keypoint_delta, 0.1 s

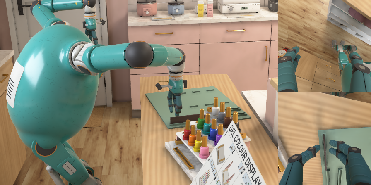R 125 679 1619, -1 100 5, -21 -5 98, 22, tips 0 -20 145, 12 20 146, -12 19 146. L -272 532 2223, 0 100 0, 42 0 -91, 126, tips 0 75 145, 12 -74 147, -12 -74 147. Base. Camera 750, -1 34 94, 100 4 0

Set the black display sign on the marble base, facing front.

R500518500498500508501501492t500505500i500496500m500495500 B500500500
